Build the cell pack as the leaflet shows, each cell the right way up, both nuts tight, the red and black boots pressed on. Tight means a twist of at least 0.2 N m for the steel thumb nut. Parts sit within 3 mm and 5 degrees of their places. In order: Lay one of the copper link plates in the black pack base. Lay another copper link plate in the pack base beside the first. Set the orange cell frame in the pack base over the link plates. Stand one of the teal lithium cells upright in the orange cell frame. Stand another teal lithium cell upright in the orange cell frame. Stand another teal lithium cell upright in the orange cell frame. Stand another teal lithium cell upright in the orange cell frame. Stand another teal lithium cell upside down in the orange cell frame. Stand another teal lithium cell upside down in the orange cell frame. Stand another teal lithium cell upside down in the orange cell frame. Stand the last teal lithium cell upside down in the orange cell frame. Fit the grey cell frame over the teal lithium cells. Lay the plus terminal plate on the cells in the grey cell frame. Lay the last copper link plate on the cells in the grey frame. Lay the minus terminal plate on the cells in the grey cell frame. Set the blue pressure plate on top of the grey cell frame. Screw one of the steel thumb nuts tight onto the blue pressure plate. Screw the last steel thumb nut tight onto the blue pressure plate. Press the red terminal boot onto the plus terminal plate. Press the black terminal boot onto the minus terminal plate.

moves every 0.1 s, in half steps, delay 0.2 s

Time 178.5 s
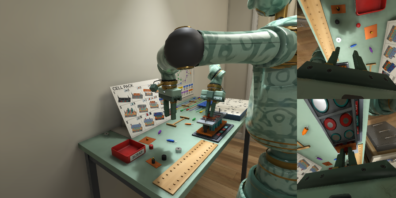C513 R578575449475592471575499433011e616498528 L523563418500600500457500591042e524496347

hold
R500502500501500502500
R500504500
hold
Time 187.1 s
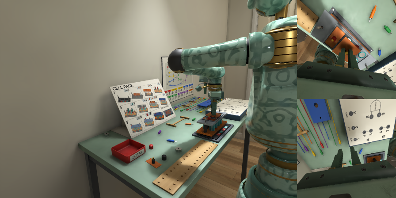C513 R605563532500600500575500433024e672484547 L587576459500600500521500598011e534503414

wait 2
L500500500
L500502503
L500504503
L500504503
L500502503
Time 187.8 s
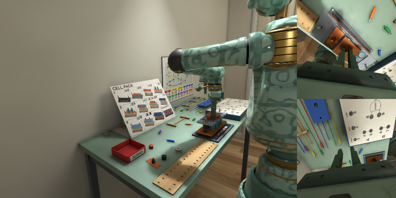C513 R605563532500600500575500433024e672484547 L587576460500600500521500598011e534503414

L500502503
L500502500
L500504500
hold
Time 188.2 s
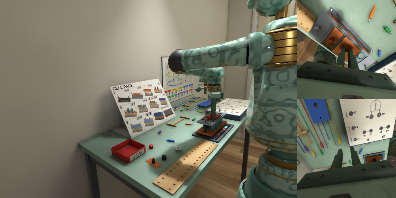C513 R605563532500600500575500433024e672484547 L586577460500600500521500598011e534504414

L502502499
L502504499
hold
L500502500
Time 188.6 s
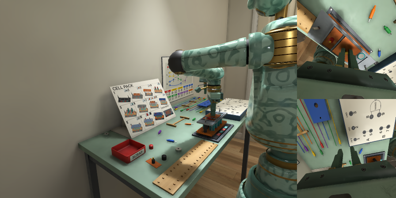C513 R605563532500600500575500433024e672484547 L586577461500600500521500598011e534504414

L500504500
hold
hold
L499502498500500500511
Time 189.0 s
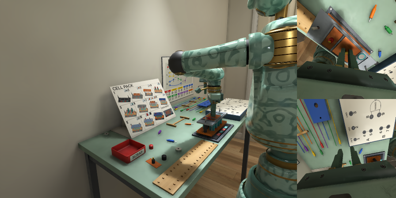C513 R605563532500600500575500433024e672484547 L587579461500600500521500598011e534505414

hold
L502496499
L502474499
L500454497500502500500e495472497
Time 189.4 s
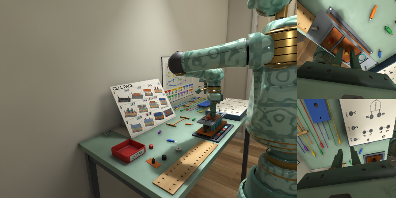C513 R605563532500600500575500433024e672484547 L586579460500600500520500598022e534505414

L491444492500506500500e490466488
L483446486500512500500e486466478
L472466476500522500500
L464488467500530500503
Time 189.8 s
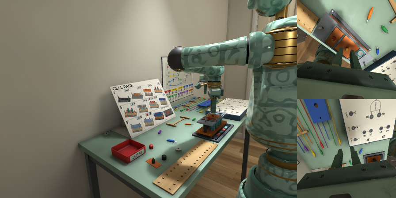C513 R605563532500600500575500433024e672485547 L586573460500600500521500598022e533500413

L456502461500534500500
L452506459500536500500
L450508456498538501500
L450508456498538501500
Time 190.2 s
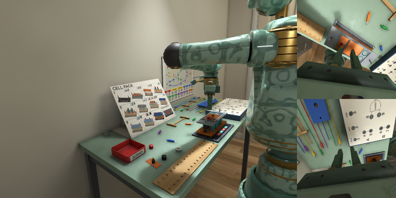C513 R605563532500600500575500433024e672484547 L578567454500600501541499591025e528499403

L450508456500538500500e482524429
L450508459500540500503
L450510459500540500500
L450508459498538501500
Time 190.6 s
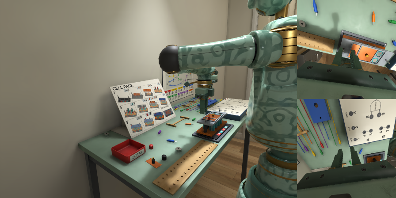C513 R605563532500600500575500433024e672484547 L569568446500600500562500578025e523502389

L450508456498538501500
L451508458500538500500
L451510458500538500500
L450510456500540500503
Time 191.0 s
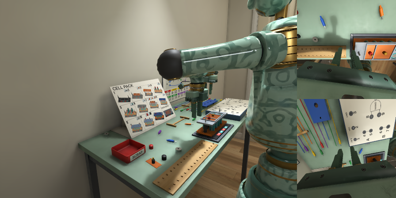C513 R605563532500600500575500433024e672484547 L556571436500600500584500554028e521506374

L448508457501540502500
L450508459501538502500
L451508458498538501500
L451508458498540501500
